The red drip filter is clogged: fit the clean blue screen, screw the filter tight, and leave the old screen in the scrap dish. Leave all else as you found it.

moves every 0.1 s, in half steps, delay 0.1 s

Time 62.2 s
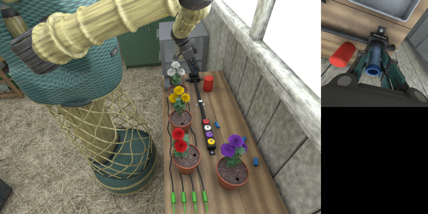C545 R537647468538593501498500600029e518524370

R500500500500500500538
hold
hold
hold
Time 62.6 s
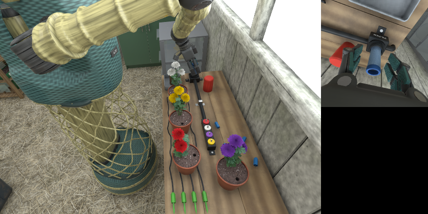C545 R537647468538593501498500600070e518524370

R494488500
R486470501
R485446491500500504500e486468475
R494428474499502512500e479460451
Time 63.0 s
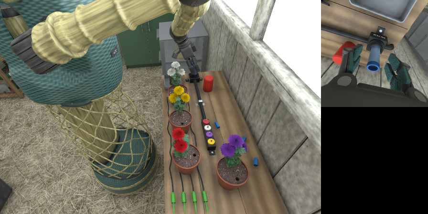C545 R535643468537593501498500600070e517522369

R519434451500504522500e475470426
R549462428500504532500e480504407
R571484419500506536500e487534405
R573500419500506536500e494550420
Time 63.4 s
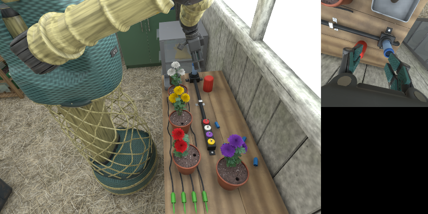C545 R542631456520598500501500600070e513517355

R556516434500504530500e500550446
R535536457501502520500e504544472
R519542479501502510500e507538491
R509536491
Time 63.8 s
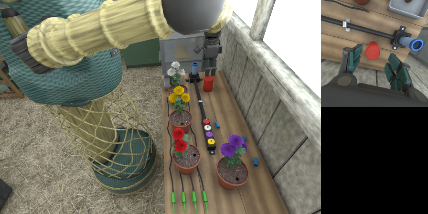C545 R552637444500600501504499600070e513530342

R504520498
R498508500
hold
R500500502
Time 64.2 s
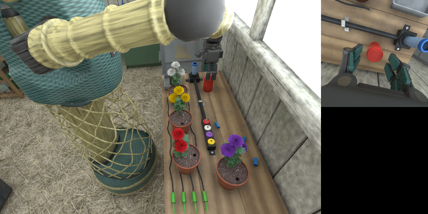C545 R552640443500600500504500600070e513531342

hold
hold
hold
R500514500
R500532500
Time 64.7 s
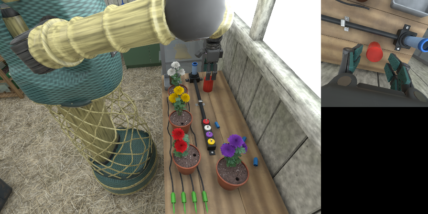C545 R553640443500600500504500600070e514531342

R500548500
R500552502
R500550502
R500540500500500500500
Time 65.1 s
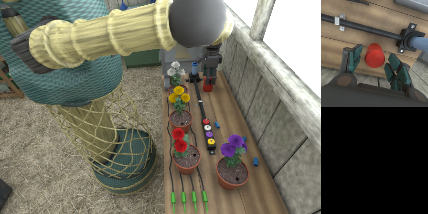C545 R553649443500600500504500600070e515537343

R500528500
R500518500
R500510500
hold
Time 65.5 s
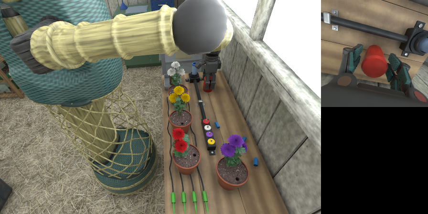C545 R553656444500600500504500600070e517541345

hold
R500498500
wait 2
R500500500500500500460
R500500500500500500460
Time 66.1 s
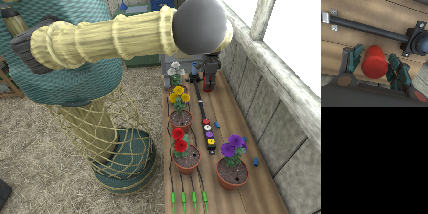C545 R553657443500600500504500600070e517541345

R500500500500500500460
R500500500500500500460
R500500500500500500490
R500500500500500500490
R500488500500494500490
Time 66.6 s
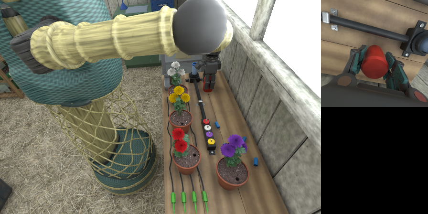C545 R553657443500600500504500600051e517541345

R500470500500482500500
R498442500500468500500
R498416500500452500500
R496400504500440500500
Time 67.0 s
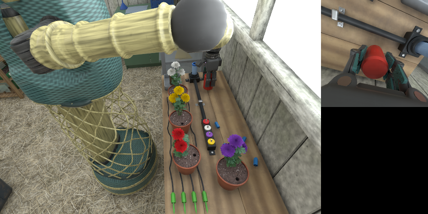C545 R553648443500600500486500599051e515535342

R493392511498432500500
R482398527498424500500
R468414552500418500500
R455442571500422500500
